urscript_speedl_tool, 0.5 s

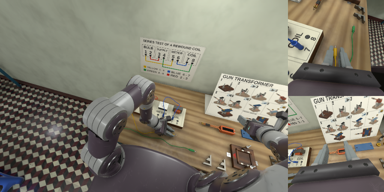R 500 539 262, 23 61 75, 96 0 -29, 49. L 174 753 277, 74 65 -17, -22 -1 -98, 21. Base. Camera 784, 0 80 61, 100 0 0

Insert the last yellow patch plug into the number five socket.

speedl(in_tool([0.000, 0.000, 0.000, 0.00, 0.00, 0.00]), a=5) # right
rq_move(121) # right
speedl(in_tool([-0.019, -0.001, 0.016, 0.00, 0.00, 0.00]), a=5) # left
rq_move(199) # left
set_base([0.000, 0.000, 0.000])
